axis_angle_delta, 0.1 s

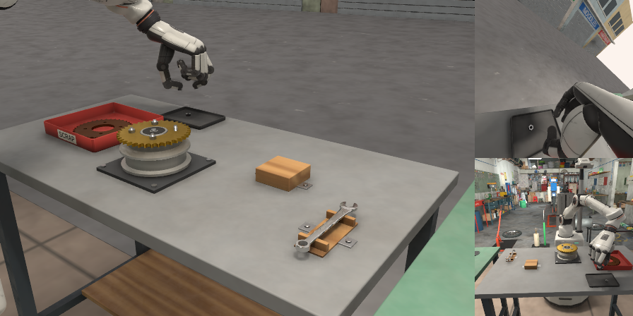R 820 199 85, 2 -4 -100, 78 -62 4, 11, tips 25 44 154, 25 90 157, 9 61 105, -14 57 94, -30 55 84. Base. Camera 18 -751 409, 66 64 -39, 69 -73 -1

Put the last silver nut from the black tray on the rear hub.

position: 0.3 0.3 -2.9; rotation: 0.40 -0.67 0.63 2.1; gripper: 1.1; thumb: 0.0 0.0 0.0; index: 0.0 0.0 0.0; middle: 0.0 0.0 0.0; ring: 0.0 0.0 0.0; little: 0.1 0.1 0.0
base: 0.0 0.0 0.0
